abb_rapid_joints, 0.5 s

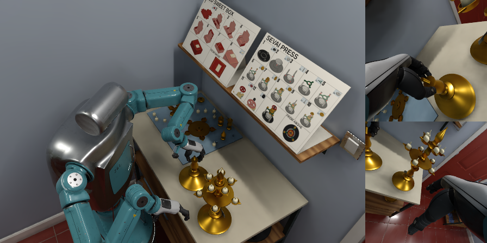R joints 67 45 -30 129 65 -102 34, 462 -194 248, 0 0 -100, 90 43 0, 96, tips 15 -12 123, 21 106 124, 4 106 125. L joints 99 39 -90 132 56 -111 119, 448 170 161, 1 1 -100, -85 -53 -1, 28, tips 16 -24 124, 24 -67 126, 6 -68 125. Torso joints 246. Base. Camera 697 -719 1347, -23 67 -71, 95 32 -1
T_ROB_R: MoveAbsJ [66.6,45.0,-29.9,129.3,65.4,-102.5,34.4], vmax, fine, tool0;
T_ROB_R: g_MoveTo 96.0;
T_ROB_R: Set_thumb [15.0,-12.0,123.1];
T_ROB_R: Set_index [21.2,105.6,124.2];
T_ROB_R: Set_middle [4.1,106.3,125.3];
T_ROB_L: MoveAbsJ [98.5,38.6,-90.0,131.9,56.0,-110.7,118.9], vmax, fine, tool0;
T_ROB_L: g_MoveTo 28.0;
T_ROB_L: Set_thumb [15.6,-24.5,124.1];
T_ROB_L: Set_index [24.3,-67.3,125.6];
T_ROB_L: Set_middle [6.2,-67.6,125.2];
Set_torso [245.7];
Set_base [0.0,0.0,0.0];

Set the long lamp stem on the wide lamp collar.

T_ROB_R: MoveAbsJ [66.6,45.0,-29.9,129.3,65.5,-102.5,34.4], vmax, fine, tool0;
T_ROB_L: MoveAbsJ [98.4,38.6,-90.1,131.3,55.8,-110.3,118.3], vmax, fine, tool0;
T_ROB_L: g_MoveTo 13.3;
T_ROB_L: Set_thumb [18.2,-49.4,116.1];
T_ROB_L: Set_index [22.0,-52.6,121.4];
T_ROB_L: Set_middle [6.2,-55.2,120.0];
